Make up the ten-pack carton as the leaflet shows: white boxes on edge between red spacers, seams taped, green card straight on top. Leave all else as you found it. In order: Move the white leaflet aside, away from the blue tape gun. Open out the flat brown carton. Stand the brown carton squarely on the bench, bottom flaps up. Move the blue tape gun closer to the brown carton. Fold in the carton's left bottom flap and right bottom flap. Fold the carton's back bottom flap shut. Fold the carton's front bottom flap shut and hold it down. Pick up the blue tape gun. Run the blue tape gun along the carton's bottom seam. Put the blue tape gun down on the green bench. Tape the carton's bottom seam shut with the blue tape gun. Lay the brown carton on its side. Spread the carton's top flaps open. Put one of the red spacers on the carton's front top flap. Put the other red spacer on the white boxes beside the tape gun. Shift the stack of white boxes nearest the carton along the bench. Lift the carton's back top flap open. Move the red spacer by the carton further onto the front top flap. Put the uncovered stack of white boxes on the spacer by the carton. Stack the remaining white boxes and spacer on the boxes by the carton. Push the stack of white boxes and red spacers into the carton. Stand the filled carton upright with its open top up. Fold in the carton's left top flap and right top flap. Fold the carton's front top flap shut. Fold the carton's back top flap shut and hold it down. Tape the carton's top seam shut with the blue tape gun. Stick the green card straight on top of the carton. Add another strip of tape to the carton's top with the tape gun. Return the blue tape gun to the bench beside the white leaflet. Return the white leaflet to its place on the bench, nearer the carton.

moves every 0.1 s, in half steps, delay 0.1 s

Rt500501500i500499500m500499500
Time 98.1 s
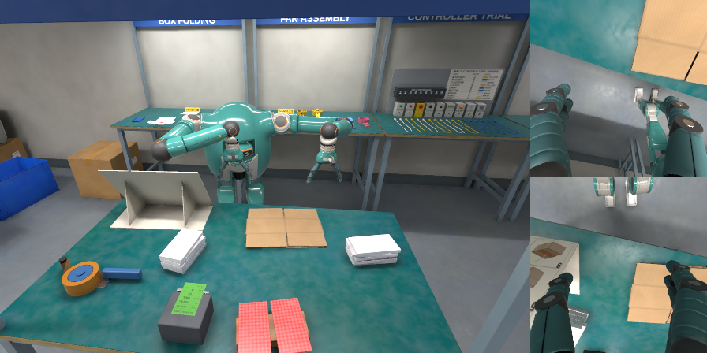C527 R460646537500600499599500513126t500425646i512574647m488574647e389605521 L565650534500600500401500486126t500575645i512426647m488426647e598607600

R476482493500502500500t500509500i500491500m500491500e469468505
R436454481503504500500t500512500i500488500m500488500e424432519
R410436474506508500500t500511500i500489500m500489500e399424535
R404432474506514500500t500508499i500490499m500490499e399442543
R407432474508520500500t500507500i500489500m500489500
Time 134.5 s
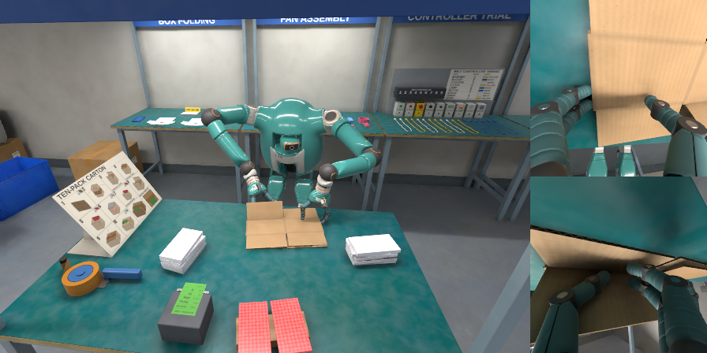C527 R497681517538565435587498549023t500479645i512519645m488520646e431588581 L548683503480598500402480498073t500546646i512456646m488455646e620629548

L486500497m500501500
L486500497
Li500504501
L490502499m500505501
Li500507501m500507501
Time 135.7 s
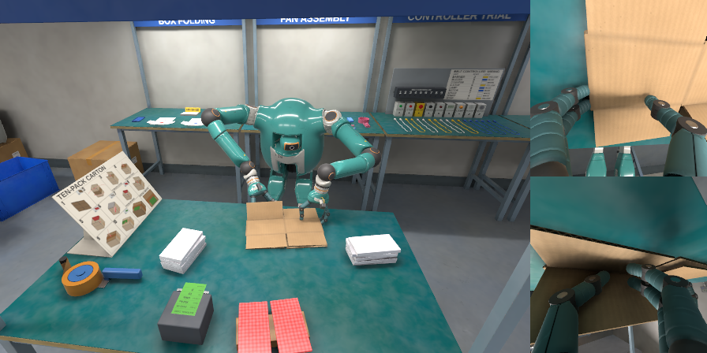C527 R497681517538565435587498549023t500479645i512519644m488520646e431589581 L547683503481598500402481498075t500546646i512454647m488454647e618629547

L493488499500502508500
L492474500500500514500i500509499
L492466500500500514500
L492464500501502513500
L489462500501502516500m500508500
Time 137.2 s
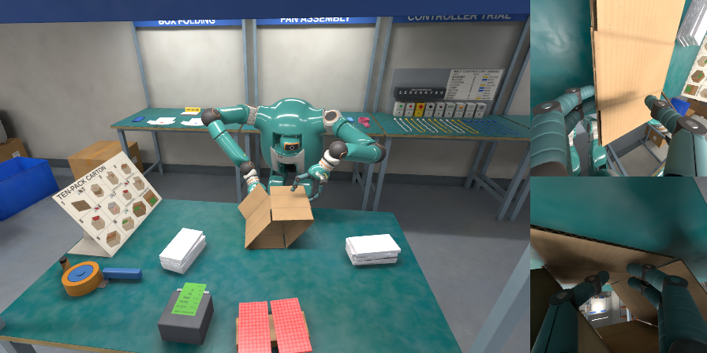C527 R497681517538566435587498549024t500478645i512519644m488521647e431588581 L533649503444583500417444499069t500546646i512460646m488460646e623623548

Ri500504504 L429470497i500500501m500499500
Ri500504504 L426476497i500499500
Ri500505504 L421484497i500499500m500498500
R497518500 L415490497i500499500
Ri500506504 L412498497499500501500i500499500m500498500
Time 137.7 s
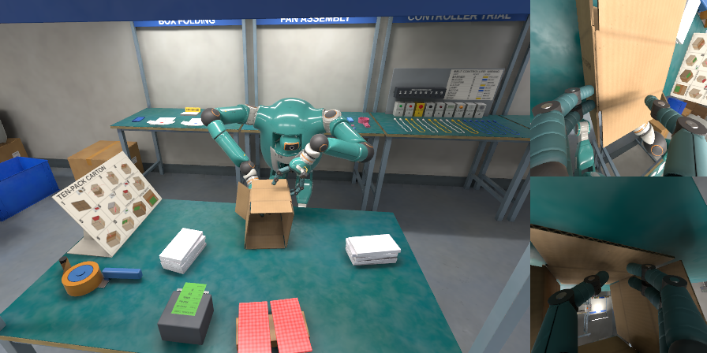C527 R497681517538566435587498549025t500478645i512519646m488521647e431588581 L513642503444583500417444499071t500546646i512458647m488458647e606619541

Ri500506504 L412506497i500499500
Ri500507504 L411512495i500499500m500498500
L411524498
Ri500509504 L414534498
R496526499i500511505 L442528498
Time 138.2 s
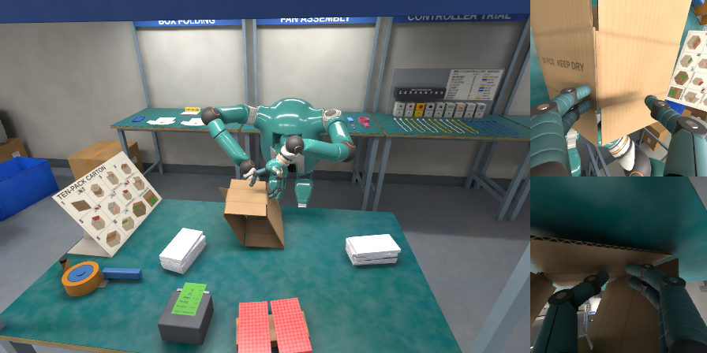C527 R497679517538565435587498549024t500478645i512517645m488521647e431587581 L490645502444583499417444499076t500546646i512453647m488453646e585617539

R497526497 L473516498i500504500m500504501
R499524499i500514506 Li500505500m500505501
R499522499 Li500506500m500506501
R499520499i500515506m500501500 Li500506500
R500518500i500516506 Li500506500m500507501
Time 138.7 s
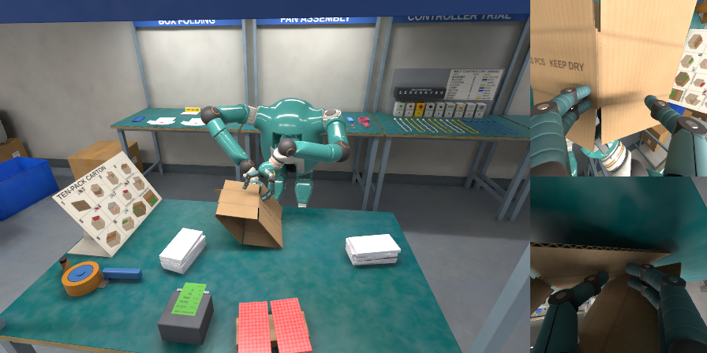C527 R496679517538566435587498549024t500478645i512517645m488521646e431586582 L485647502444583499417444499076t500546646i512454647m488453647e579617539

R501518499i500516506
Ri500517505 Lm500508500
R503518500 Li500505500
Ri500517504m500501500 L493508499m500508500
L490510499m500508500
L487510499i500503500
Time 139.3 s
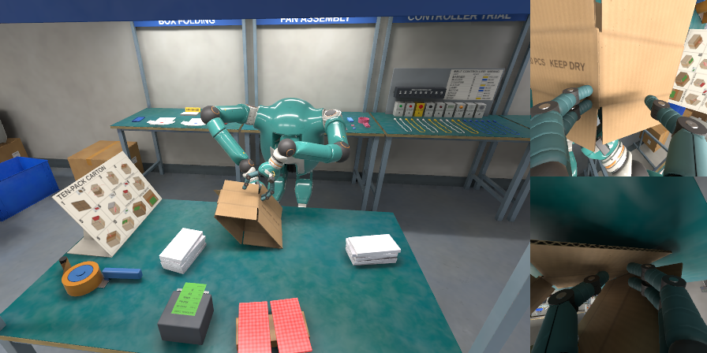C527 R496679517538566435587499549026t500478645i512521647m488521646e430586582 L484647502444583499417444499073t500546646i512457647m488455647e579618539

R503508500 L492508497i500498500
R504512501i500506501 L492508500i500496500
R504514501i500504501 L492510500m500504500
R504516501i500503501 L490510499m500503500
Ri500502501 L490510499
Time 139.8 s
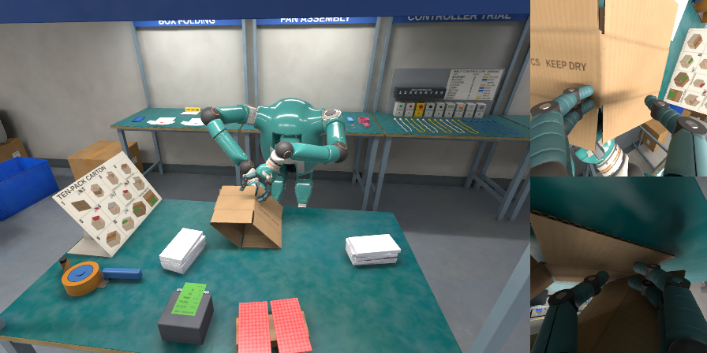C527 R496680517538566435587499549030t500478645i512528649m488521646e431587582 L481649502443582499418443499072t500546646i512457647m488458647e577618539

R501518501i500501501 L490510499
Ri500500501 L490512499m500503500
Ri500499500 L490512499m500502500
Ri500499500 L500502497500500500500
R500518500i500498500m500502501
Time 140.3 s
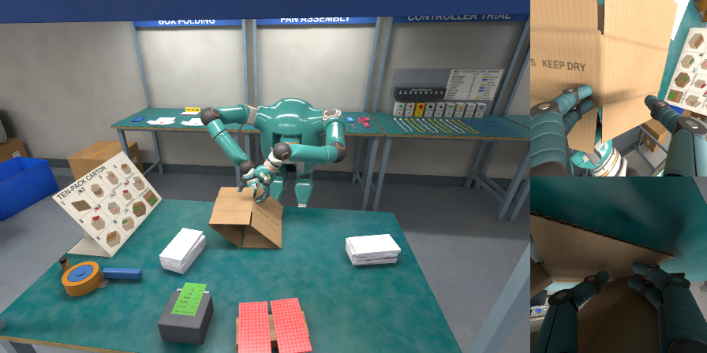C527 R496680517538566435587498549029t500478645i512526648m488521646e430588582 L480650502444583499417444499073t500546646i512456647m488457646e574619540

Ri500497500 Lm500502500
Ri500496500
Rm500501500
Ri500495500 Lm500501500
Ri500494500 L500504497
R497518500 L500504497500500503500
Ri500493500m500500499 Lm500500501
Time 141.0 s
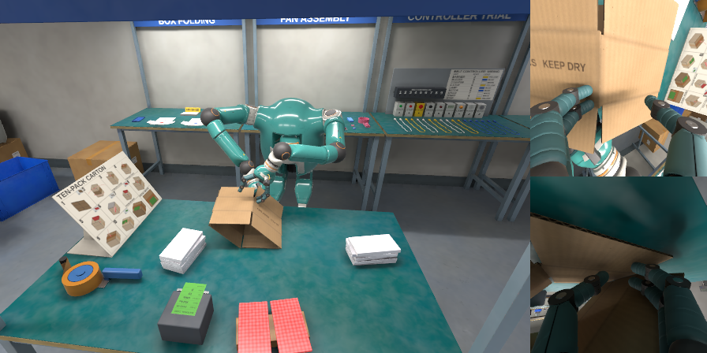C527 R497680517539565435587498549029t500478645i512525647m488522647e430588582 L480650502444583499417444499072t500546646i512456647m488457646e575619540

R497520500i500492499
Lm500499501
Ri500492499
Ri500491499 Lm500499500
Rm500502501
Ri500490500m500503501 Lm500498500
hold
Ri500490499 Lm500498500
Ri500490499
Lm500498500
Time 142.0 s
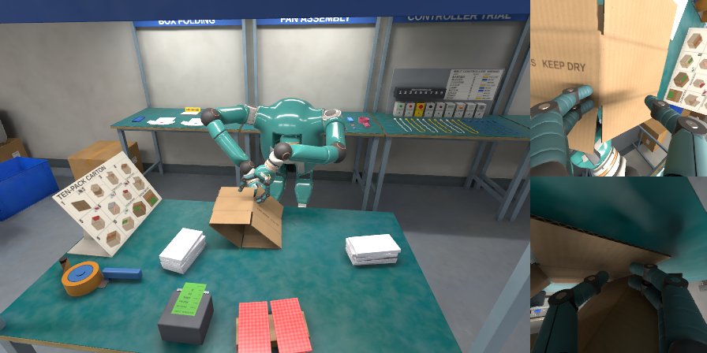C527 R497681517539565435587497550027t500478645i512522647m488521647e430588581 L480650502443582499418443499073t500546646i512456647m488456646e575619540

Lm500498500
Ri500490498
Ri500489498 Lm500498500
hold
hold
Lm500498501
Ri500489498
hold
Rm500503500
Ri500488498
hold
Lm500499500
hold
Rm500502500
hold
Ri500488497m500501500
hold
hold
Ri500488497 Lm500500501
Lm500500501
Lm500501500
Ri500488498 Lm500500499
hold
Rm500501500
hold
Lm500500501
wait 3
Rm500501500
Rm500501500 Lm500500501
Rm500501500
Rm500501500
Rm500501500
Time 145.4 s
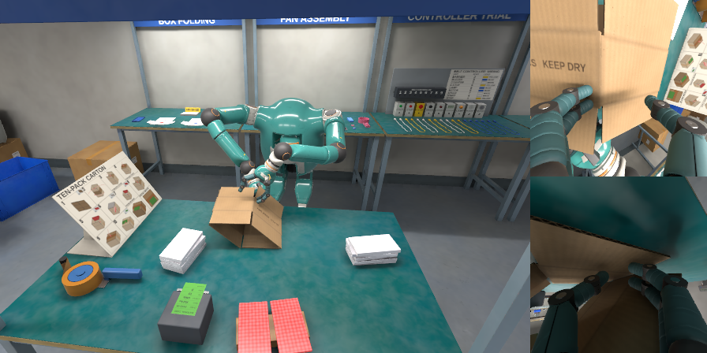C527 R498681517539565435587497550026t500478645i512521646m488521647e430588581 L480650502443582499418443499073t500546646i512456647m488456646e575619540

Rm500501500
Ri500488497m500501500
Rm500501500 Lm500500499
Rm500500501
Rm500500501
Rm500500499
Rm500500499
hold
Lm500501501
Ri500488498
hold
hold
Rm500502501
hold
Rm500502501
hold
Ri500489498
hold
Rm500501500
hold
hold
hold
Rm500501499
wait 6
Rm500503501
hold
hold
hold
hold
L501502499
L520492497
L545480497
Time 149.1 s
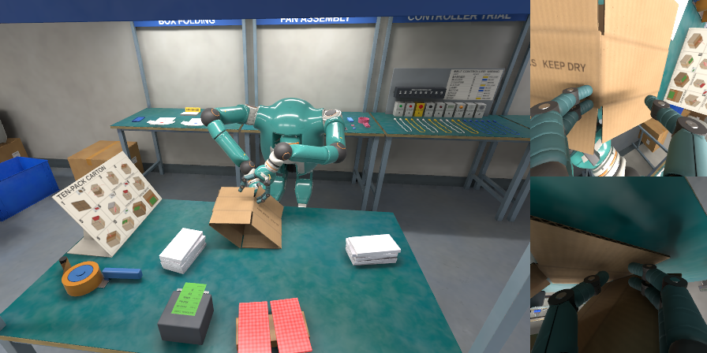C527 R498681517539565435587497550026t500478645i512521647m488522647e431588581 L480650502443582499418443499073t500546646i512456647m488456647e576619540

L574470498
Ri500490497 L593466498
Rm500499500 L605478498
L607494501501500499500m500499500
R492518500 L606510499
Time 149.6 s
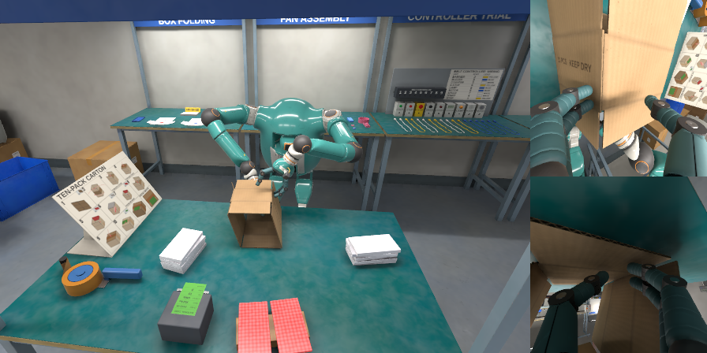C527 R497681517539566435587498549026t500478645i512519646m488523647e431588581 L502643502443582499418443499073t500546646i512456647m488456647e595618539

Ri500493499m500499500 L598520499
L558518499
Ri500494500 L518508499
R490520499
Ri500495500 L497502497
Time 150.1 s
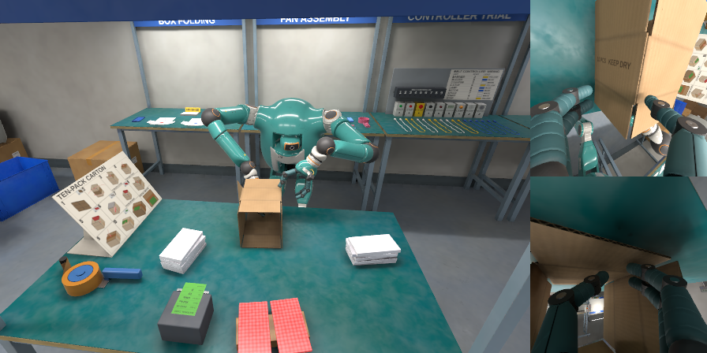C527 R498681517538566435587498549025t500478645i512519645m488521647e431588581 L522645503443582499418443499073t500546646i512456647m488456647e613621543

Ri500495500
hold
R492520500i500496501
L499502496
Ri500497501
hold
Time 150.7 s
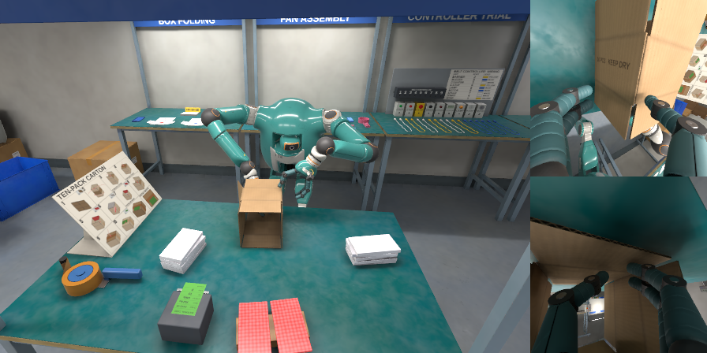C527 R497681517538566435587498549025t500478645i512519646m488521647e431588581 L521645503443582499418443499073t500546646i512456647m488456647e613620543

R493518499i500498501
hold
Ri500498501 L479496496500502500500
L443488491500506500500
Ri500499501 L417486490500508500500
L408488492500508500500
Ri500500501 L410496497
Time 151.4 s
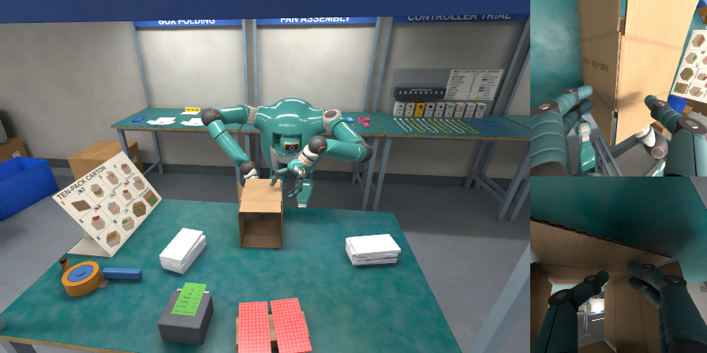C527 R497681517538566435587498549026t500478645i512520646m488521647e431588581 L511643501443582501418443502073t500546646i512456647m488456647e602619540

L412508499500502500500
Ri500500502 L415518502
L414530504i500501500m500501500
L432528502m500502500
Ri500501502 L466516500i500502500m500503500
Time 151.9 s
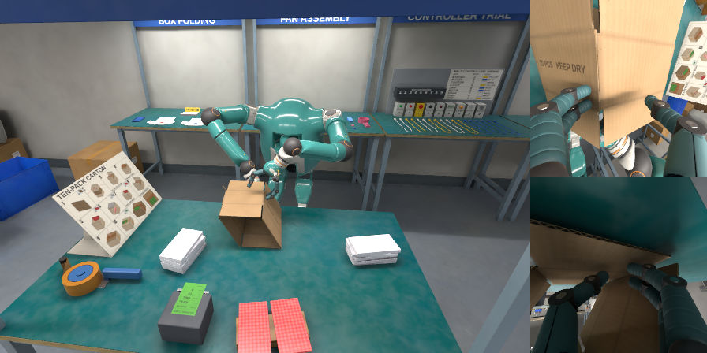C527 R497680517538566435587498549026t500478645i512520646m488521647e431588581 L487646502444583503418444504075t500546646i512454646m488453647e580617539

R494518500i500501502 Li500503500m500503500
R497518500
L499504499m500503500
Ri500501502m500501500
Lm500503500
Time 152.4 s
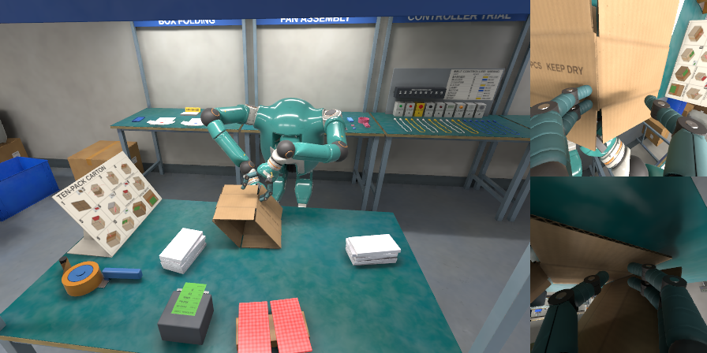C527 R497681517538566435587498549026t500478645i512520647m488520647e431588581 L483648502444582503418443504074t500546646i512455646m488455647e577617539

Ri500502502 L496506499
Rm500502500 L490508499
L487510499i500502501m500503500
R497518500i500502501 L487508499
L490508499m500503500
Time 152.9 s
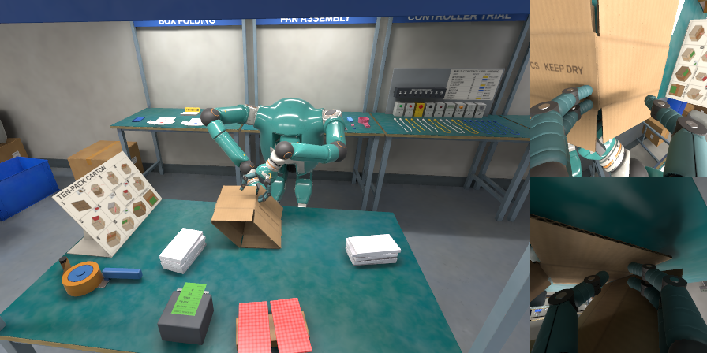C527 R497681517538566435587498549026t500478645i512521647m488521647e430588581 L481649502444583503418444504073t500546646i512456647m488456647e575617539

L490510499i500502500
Rm500502500 L489510500
L489510500
Ri500501502 L490510499
L490510499
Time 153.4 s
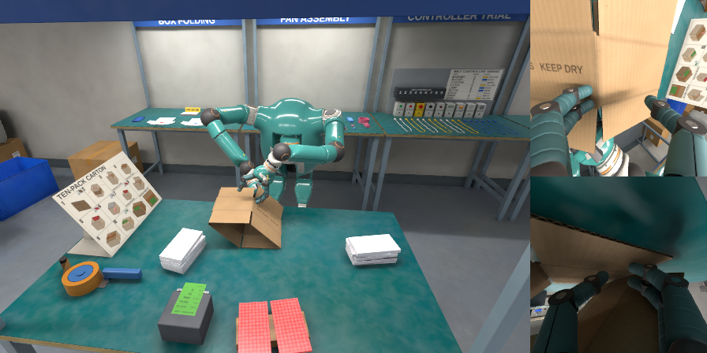C527 R497681517538565435587498549026t500478645i512522646m488521646e430588581 L479651502444583503418444504073t500546646i512456647m488457647e573618540

Rm500503500 L490510499m500501500
L500502497500500500500
hold
L500502497500500503500i500502500
hold
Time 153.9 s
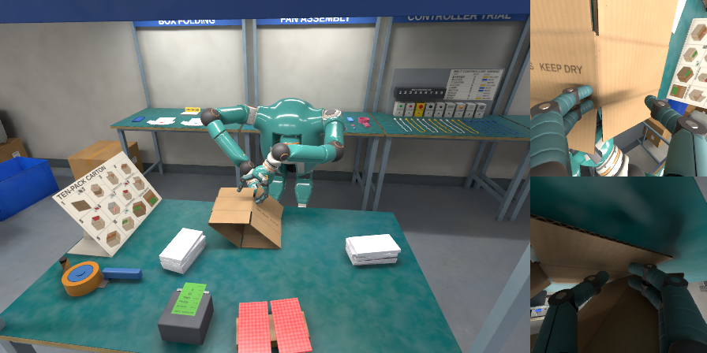C527 R497681517538565435587498549026t500478645i512521646m488521646e430588581 L479651502444583503417444504073t500546646i512456647m488456646e573617540

Lm500501500
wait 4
Rm500502501
Lm500500501
Li500502499
hold
Ri500502503 Li500499500
hold
Rm500500499
hold
Lm500500499
Lm500499499
hold
Ri500503502
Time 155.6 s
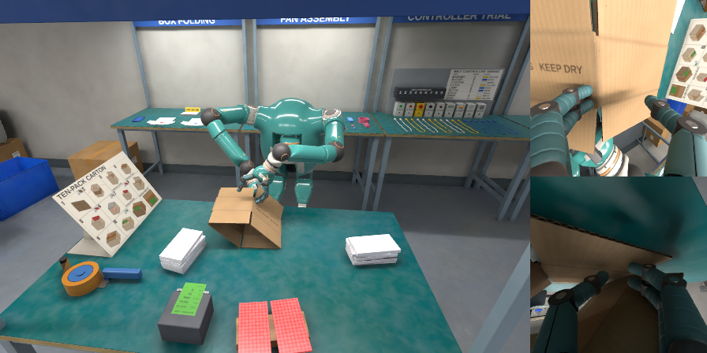C527 R497681517538565435587498549026t500478645i512521647m488521646e430588581 L479651502444582503418443504073t500546646i512456646m488455646e573618540

Rm500502501
L497504497501500501500
hold
L500504497
L514494497
Ri500503501 L537478495
L565466495
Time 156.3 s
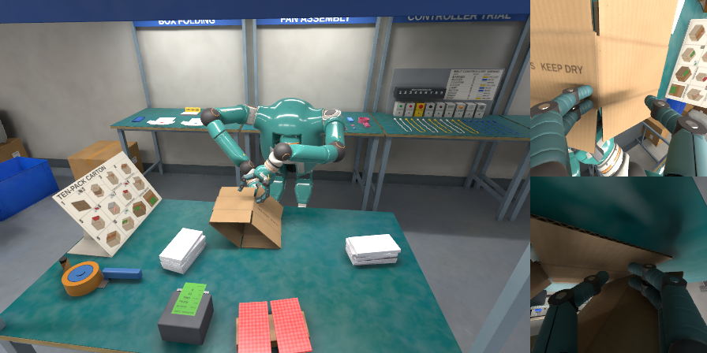C527 R497681517538565435587498549026t500478645i512521647m488522647e430588581 L481649502443582503418443504073t500546646i512456646m488455646e574618540

L588464495i500499501
L602474492
Rm500499500 L605490492
R497518500 L608506492i500501500
L605520492
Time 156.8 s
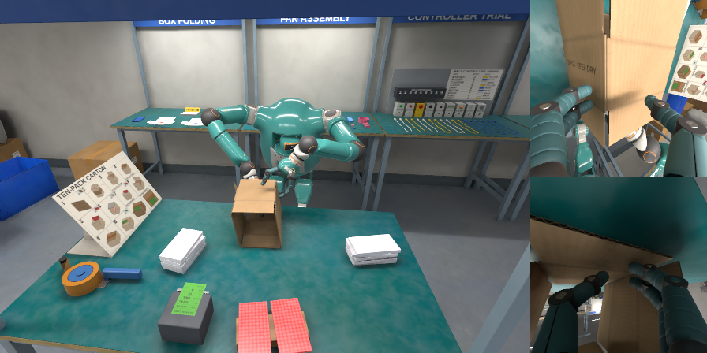C527 R497681517538566435587498549027t500478645i512521646m488522647e431588581 L507642501443582503418443504074t500546646i512455647m488455646e596617539

L571520495
Ri500503503 L528510497
Ri500504503
hold
R499518501t500498500i500505503m500502500 Lt500502500i500498500m500498501
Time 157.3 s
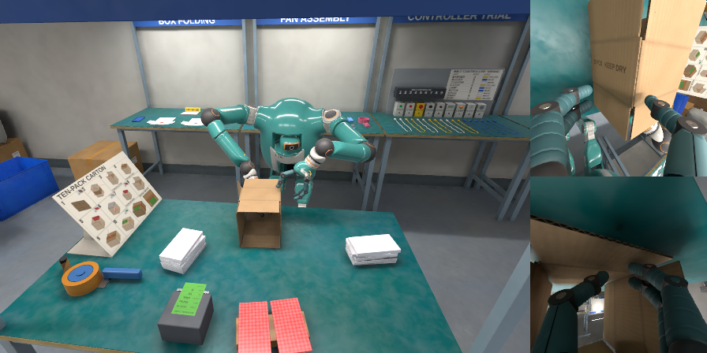C527 R497681517538566435587498549026t500478645i512521646m488521647e431588581 L519645501443582503418443504073t500546646i512456647m488455646e609619542

R496510516t500493500i500512502m500507500 L525488497t500503500i500497500m500497501
R491498534i500513502 L562470498
R481488558503498503500i500514501 L583460496510486499500m500499500
R471478571500494503500 L585462495523470497500
R443468551499484501500i500499499 L583464491531460497500
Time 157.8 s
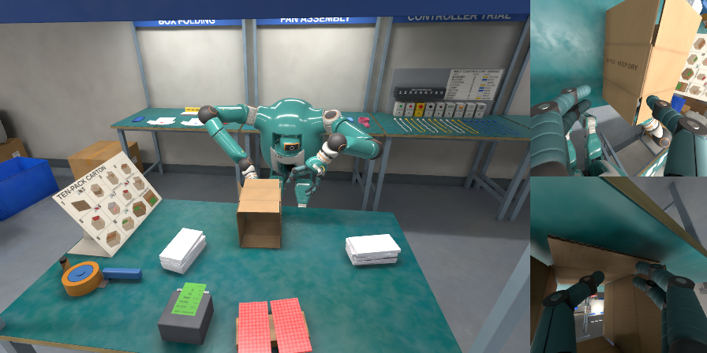C527 R494679526538567436587499550042t500471646i512533648m488528647e427586584 L533639500443582503418443495079t500548646i512453647m488453647e617616544

R412462516501470501500i500494499 L586466488533456496500
R397458495503464503500i500494499 L584464488533456496500
R394458492503462503500i500496499 L585464489534454495500
R397458489501462501500 L585464489534454495500
R400458487503462500500 L585464489533456496500
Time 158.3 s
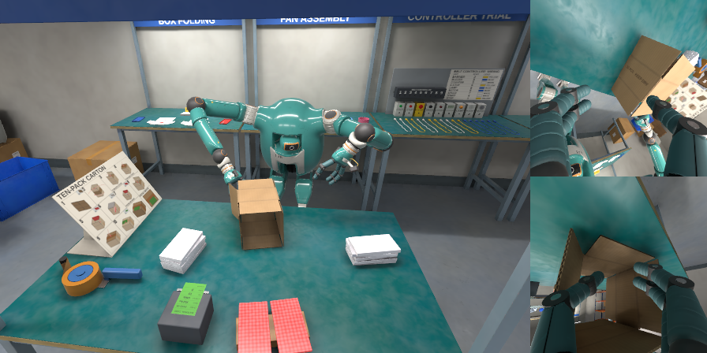C527 R469668529553568450568501573040t500471646i512529647m488528647e409580605 L557628497444583505430456444079t500549646i512453647m488453647e629609549

R408458478504460501500 L584466488533456496500
R420454467503458503500 L584466488533456496500
R445452450503460503500 L582468489531458497500
R475456438503464503500 L576470489528460497500
R493466445501472501500 L578470488530460496500
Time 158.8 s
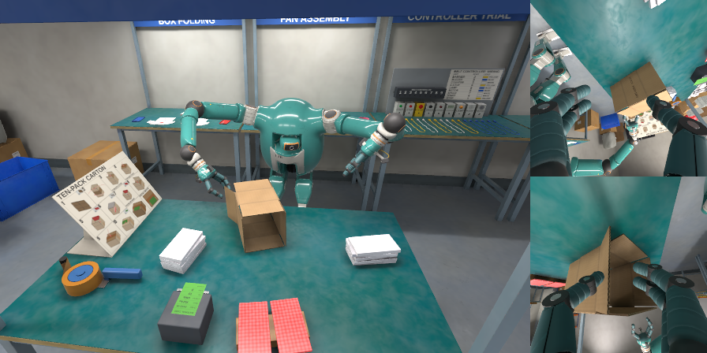C527 R448655520566570474537500593040t500471645i512528647m488528647e407584607 L580618494444582506460480411079t500549646i512453647m488453647e636601554

R500484472500486500500 L581468488533458496500
L567472493525466497500
R499498501500500500500 L533484499513484499500
R500500500
hold
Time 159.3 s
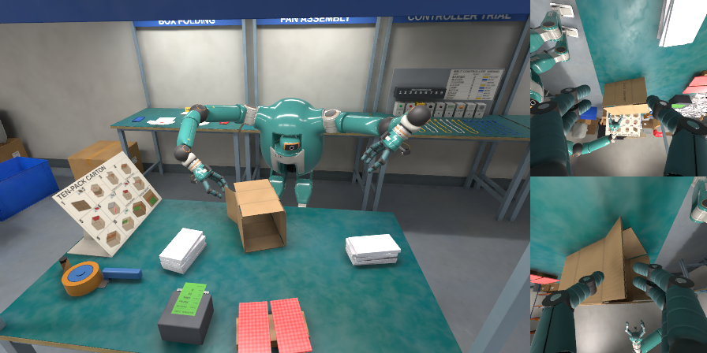C527 R448652515568571481528500596040t500471645i512528647m488528647e413587597 L596612492443582508486501401079t500549646i512453647m488453647e636595555

hold
hold
hold
L499500501
L500500503
hold
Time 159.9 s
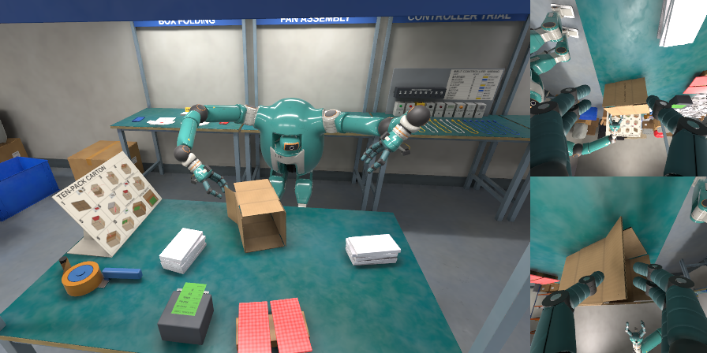C527 R448652515568571481528500596040t500471645i512528647m488528647e413587597 L596612492443582508486500401079t500549646i512453647m488453647e637595555

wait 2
R500498500 L500498500
hold
R500498500e497504503 L500498500e497510497
R500498500e493510504 Le496516493
Re491514506 Le494520491
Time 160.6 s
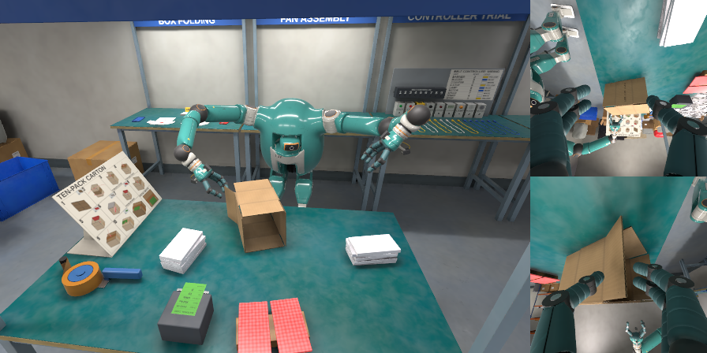C527 R448651515568571480528500596040t500471645i512528647m488528647e413588597 L596612492443582508486500401079t500549646i512453647m488453647e636596554

Re493512507 Le493514493
Re496516504 Le492518491
Re494520506 Le490520490
Re494520506 Le492512494
Re496518504 L501496501e496500501
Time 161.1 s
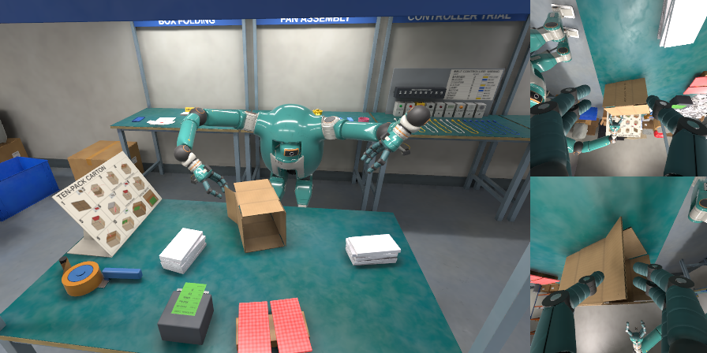C527 R448652515568571481528500596040t500471645i512528647m488528647e411592599 L596612492443582509486501401079t500549646i512453647m488453647e634601552

R500500500e496522504 L501500501e497498503
R500500500e497522503 L500500500e494498503
Re497522503 Le493500501
R500500500e497520503 L500500500e493502501
R501500499e499518501 L500502500e492502500
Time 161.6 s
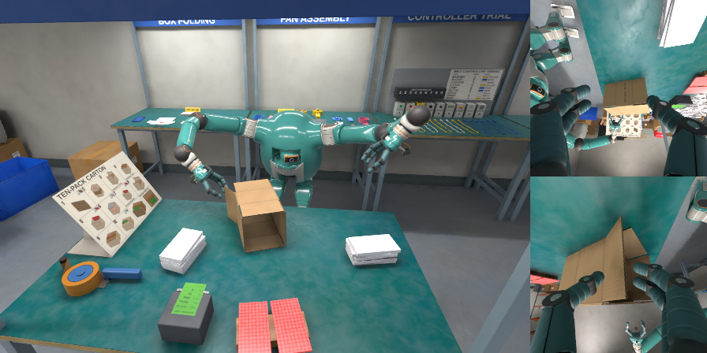C527 R448652515568571481528500596040t500471645i512528647m488528647e410598600 L596612492443582508486500401079t500549646i512453647m488453647e633601552

Re500518500 Le492504500
R500502500
hold
hold
hold
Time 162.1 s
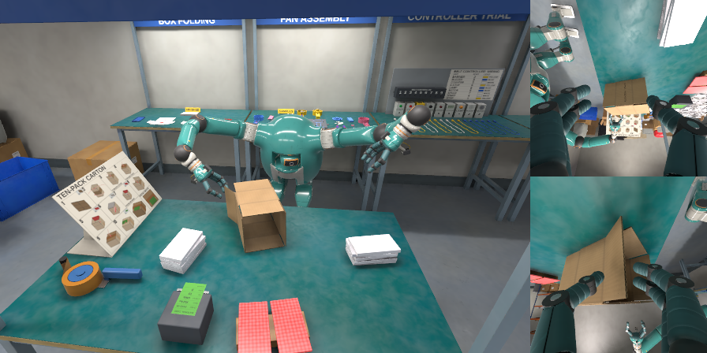C527 R448651515568571481528500596040t500471645i512528647m488528647e410601600 L596612492443582508486500401079t500549646i512453647m488453647e631601552

hold
hold
R502510482500492500500
R503520463501482501500
R503526455501480501500
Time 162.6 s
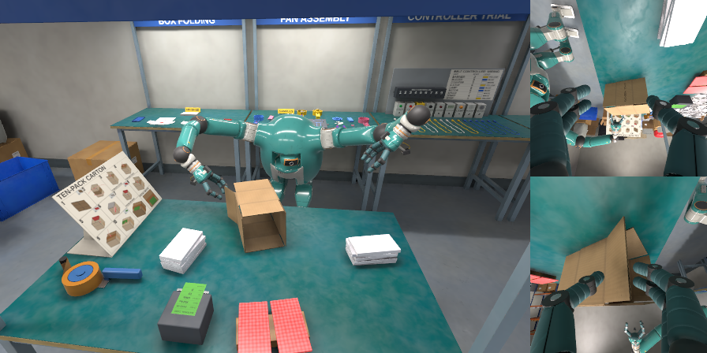C527 R448653512569571484523500597040t500471645i512528647m488528647e411602598 L596612493443582508486500401079t500549646i512453647m488453647e631601552

R503524455500480500500
R503522463500482500500
R503518466499484501500
R503514472499488501500
R503510486
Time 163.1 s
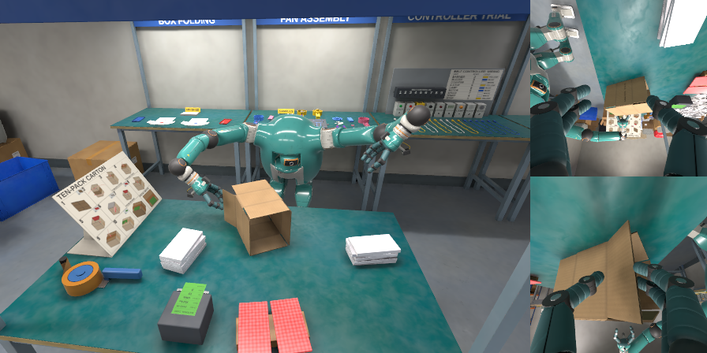C527 R449659502570572496506500600040t500471645i512528647m488528647e427615578 L596612492443582508486500401079t500549646i512453647m488453647e631601552

hold
hold
R499500499500500500500t500505500i500495500m500494500
hold
Rt500505500i500495500m500494500
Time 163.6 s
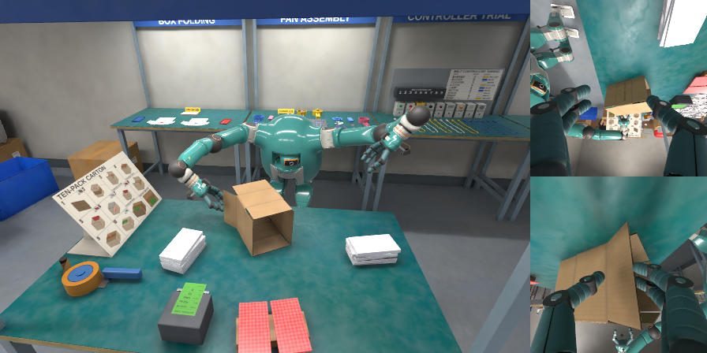C527 R449660501570571497505500600036t500473645i512526647m488526647e433619573 L596612492443582508486500401079t500549646i512453647m488453647e631601552

Rt500505500i500495500m500494500
Rt500505500i500495500m500494499
Rt500505500i500495500m500494499
Rt500505500i500495500m500494500
Rt500505500i500495500m500495500
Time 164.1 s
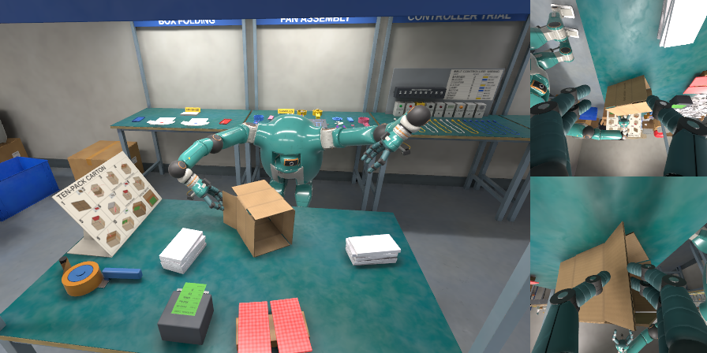C527 R449660501570571497505500600021t500480645i512519647m488518647e433619573 L596612492443582508486500401079t500549646i512453647m488453647e631602552

Rt500505500i500495500m500495500
Rt500505500i500495500m500494500
Rt500505500i500495500m500495500
Rt500505500i500495500m500494500
Rt500505500i500495500m500494500
